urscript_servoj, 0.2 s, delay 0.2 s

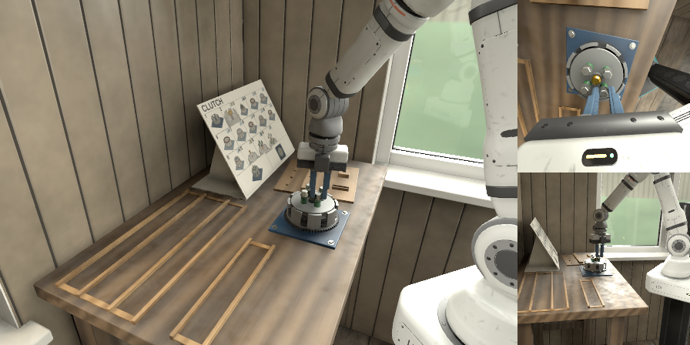R joints 77 17 124 0 40 44, 153 -407 103, 0 -1 -100, -86 51 0, 17. Torso joints 504. Base. Camera 540 220 507, -31 -84 -44, -94 34 1
servoj([1.3436, 0.2899, 2.1573, -0.0072, 0.6895, 0.7683])
rq_move(215)
set_torso([0.504])
set_base([0.000, 0.000, 0.0000])

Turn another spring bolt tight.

servoj([1.3525, 0.2469, 2.1236, -0.0066, 0.7679, 0.8328])
set_base([0.000, 0.000, 0.0003])
